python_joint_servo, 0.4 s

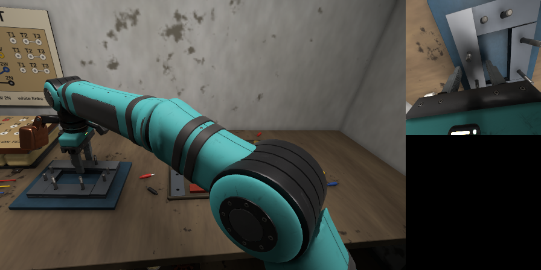R joints -59 36 60 0 84 -41, 545 803 44, 0 0 -100, -98 -17 0, 56. Camera 53 405 465, 87 6 -48, 11 -99 7
arm.servo_j([-1.028, 0.621, 1.039, 0.001, 1.473, -0.718])
arm.gripper.move(0.056)

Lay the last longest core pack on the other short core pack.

arm.servo_j([-1.019, 0.608, 0.985, 0.001, 1.543, -0.688])
